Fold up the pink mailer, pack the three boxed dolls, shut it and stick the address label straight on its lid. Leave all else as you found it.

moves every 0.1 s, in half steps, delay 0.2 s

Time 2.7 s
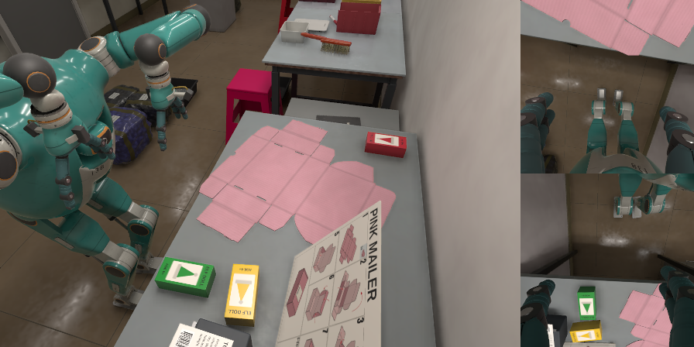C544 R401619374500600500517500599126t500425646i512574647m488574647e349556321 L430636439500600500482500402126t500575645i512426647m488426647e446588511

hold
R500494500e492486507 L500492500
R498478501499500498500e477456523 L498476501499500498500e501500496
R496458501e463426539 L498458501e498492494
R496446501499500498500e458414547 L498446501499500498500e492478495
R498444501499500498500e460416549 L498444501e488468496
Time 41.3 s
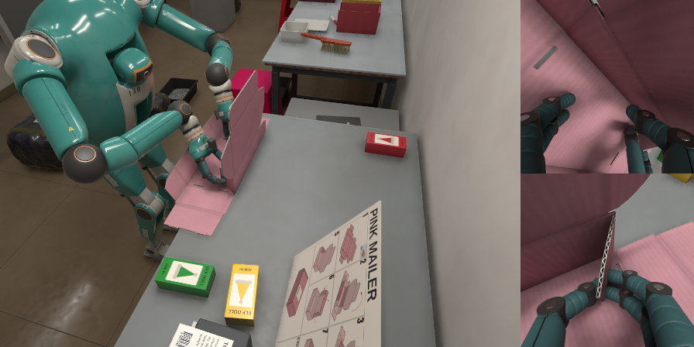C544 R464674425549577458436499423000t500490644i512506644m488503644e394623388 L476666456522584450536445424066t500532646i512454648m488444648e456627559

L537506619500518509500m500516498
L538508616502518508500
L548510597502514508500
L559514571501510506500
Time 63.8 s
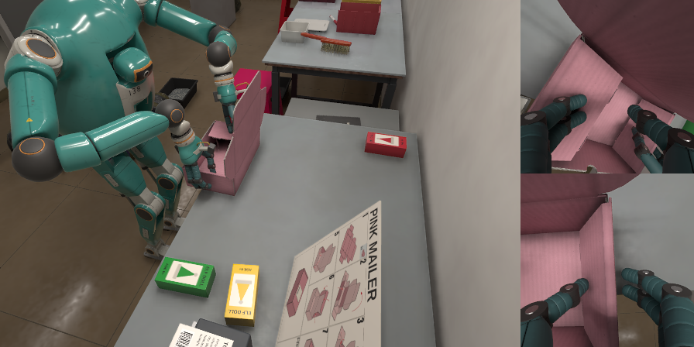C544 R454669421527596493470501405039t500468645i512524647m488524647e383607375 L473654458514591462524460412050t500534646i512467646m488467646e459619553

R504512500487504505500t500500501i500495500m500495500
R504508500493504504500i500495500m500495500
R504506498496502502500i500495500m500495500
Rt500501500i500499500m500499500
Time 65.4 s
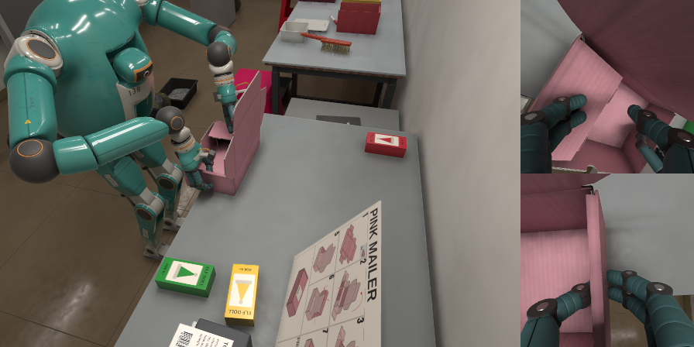C544 R454672418528596497471506404004t500484643i512505644m488506644e380607374 L473654458514591462524460412050t500534646i512467646m488467646e459619553

Rt500519491i500485493m500485493 Lm500486503
hold
hold
hold
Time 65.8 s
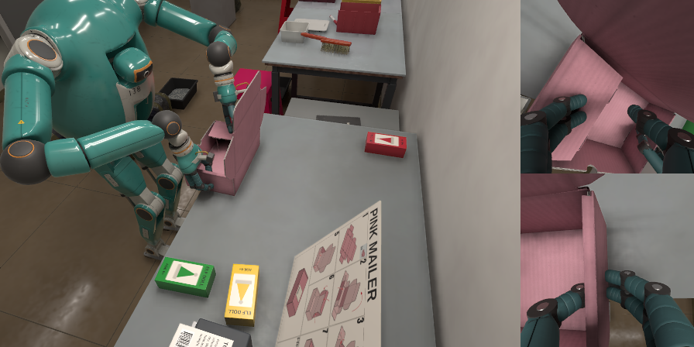C544 R454672418529596503472511405004t500483644i512504644m488504644e376607373 L473654459514591462524460412050t500534646i512467646m488467646e459619553

R504504500495500503500t500519492i500487494m500487494
R503508501488500504500t500516493i500489495m500489495
R503512501485500506500t500514495i500491497m500491497 Li500475502
R503516501485500506500t500512496i500492497m500492497
R503516501491500505500t500511496m500493497
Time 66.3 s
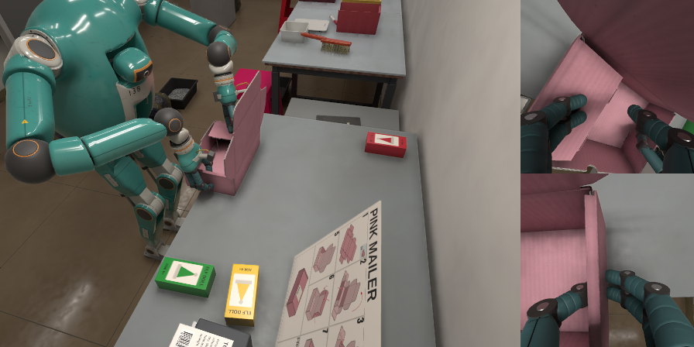C544 R454672418528596496472504404004t500483644i512504644m488504644e379607374 L473654459514591462524460412050t500534646i512467646m488467647e459619553

Rt500510497i500492497m500493498 Li500475501
Rt500509497m500494498 Lm500485502
Ri500493497 Li500474501
Rt500509497
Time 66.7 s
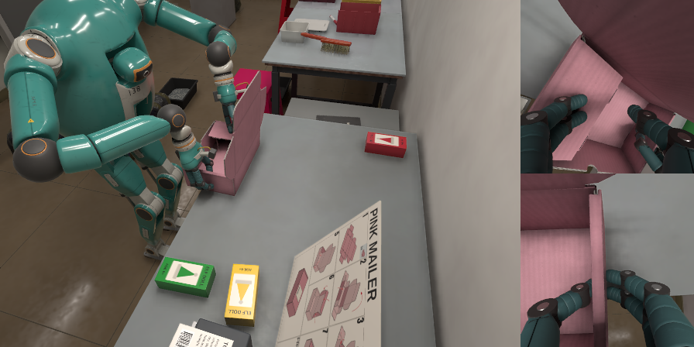C544 R454672418527596492472500404004t500483644i512505645m488504644e381608375 L473654459514591462524460412049t500534646i512468647m488467647e459619553

R504518498t500515493i500488495m500489495
R504522498t500520491i500485493m500486493
R501524497i500484493m500485493
R501528497t500521490
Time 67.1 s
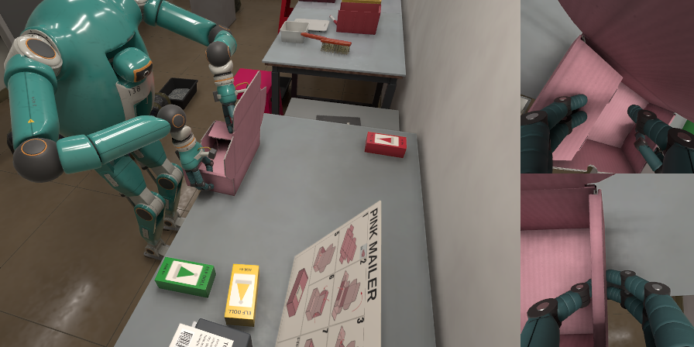C544 R454672418527596492472500404003t500484643i512504644m488504644e381608375 L473654459514591462524460412049t500534646i512468647m488467647e459619553

R503530496m500485493 Li500473500
Ri500484493
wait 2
R498526496 L503526505t500503500i500470499m500481501
R495522496 L503508505498502501500i500469499m500480501
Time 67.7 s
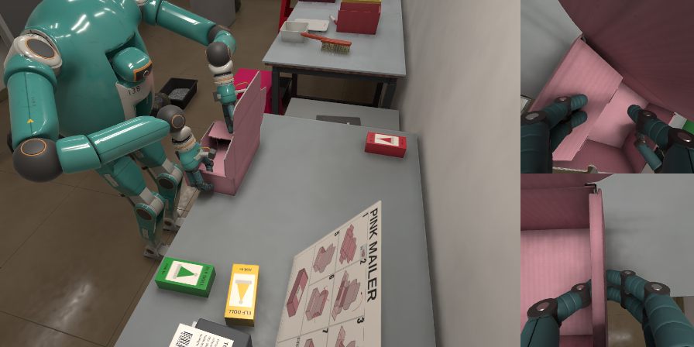C544 R454672418528596492472500404003t500484643i512504644m488504644e381608375 L473654459514591462523459412049t500534646i512468647m488467647e459619553

R495518496 L501482518497510495500i500469499
R494516497 L499456537495522487500m500484500
R494516497 L500434555493534479500i500486498m500497499
L502430572494540476500i500513501m500503500
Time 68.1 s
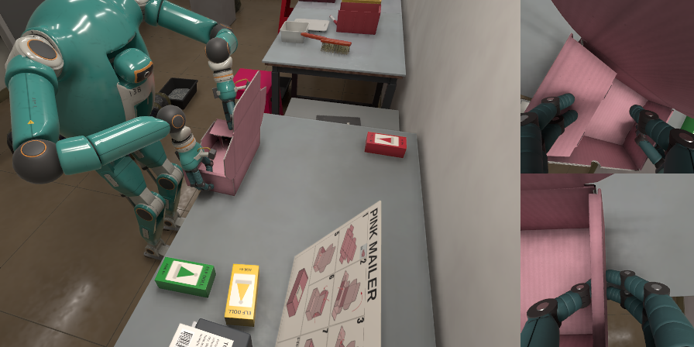C544 R454672418527596492472500404003t500484643i512504644m488504644e381608374 L473650461515591461517459411070t500537646i512445647m488452648e460618554

L513460591496532480500i500523501m500507500
L522496608499524485500i500522500m500511499
L529516616501518490500i500514499m500511499
L530520615501516493500
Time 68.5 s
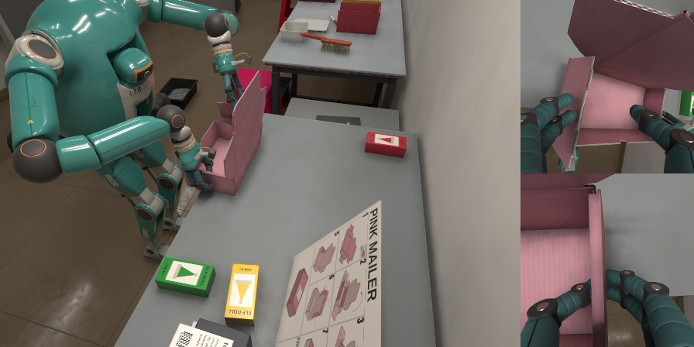C544 R454672418527596492472500404003t500483643i512504644m488503644e380608375 L474638478519586453487455412065t500537646i512455647m488455648e462612573

L527528606498516492500i500503500e451504611
L524540587498514492500
L515566549496512493500
L504580507493510492500
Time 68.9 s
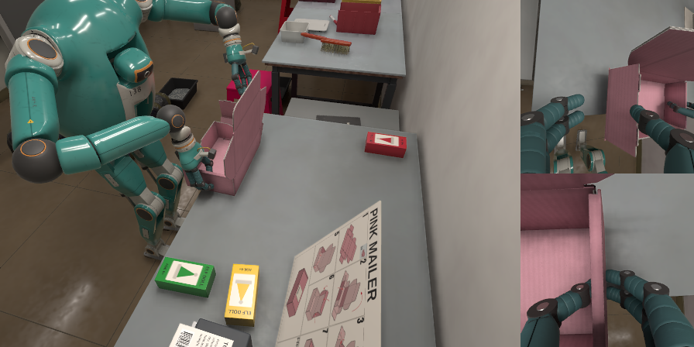C544 R454672418527596492472500404003t500483643i512504644m488504644e380608374 L480643502520584450473456415056t500537646i512464646m488464647e454611599

L493562470495506496500
L483528443499502498500
L478504426504500498500
L474492418506498499500
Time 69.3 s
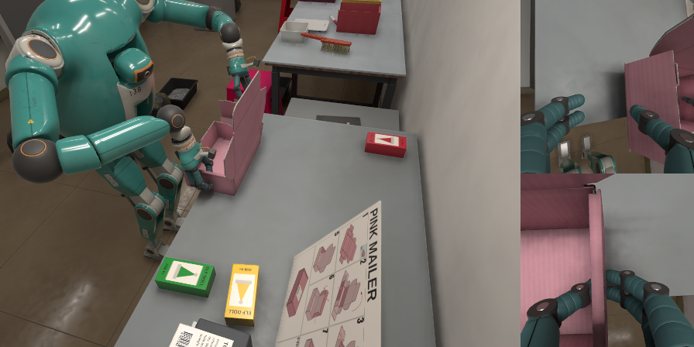C544 R454672418527596492472500404003t500483643i512504644m488504644e380608374 L480655499520581446465454418056t500537646i512464647m488464647e449620602

L474492418509500500500
L477498424513500500500
L479506432517500498500
L482512441520500498500
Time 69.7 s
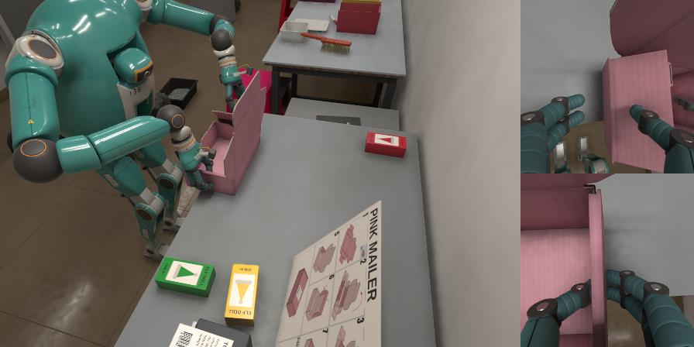C544 R454672418527596492472500404003t500483643i512504644m488503644e380608374 L475653483521585451465460415055t500537646i512465647m488464647e456621584

L489510467513500500500
L496504488
hold
hold
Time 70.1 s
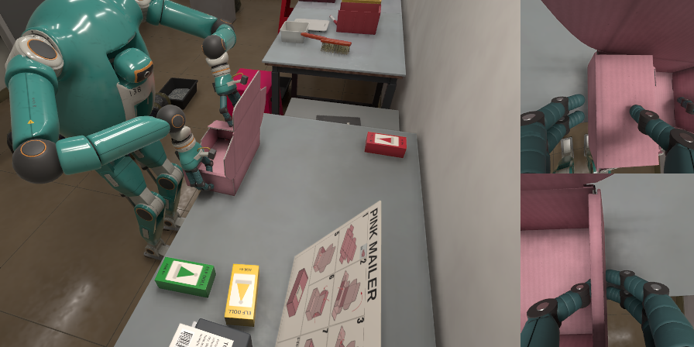C544 R454672418527596492472500404003t500483644i512504644m488503644e380608374 L472655475522589459465468412055t500537646i512465647m488464647e459620572

Lt500500499
hold
L497504499
hold
hold
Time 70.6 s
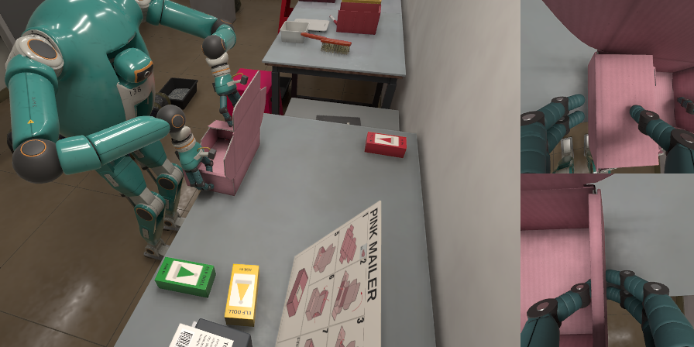C544 R454672418527596492472500404003t500483643i512504644m488503644e380608374 L472655475522589459465468412055t500537645i512465647m488464647e459620572

Lt500500501
hold
L501506497503500501500t500496501i500504500m500504500
L498522492515500499500t500495500i500505500m500505500
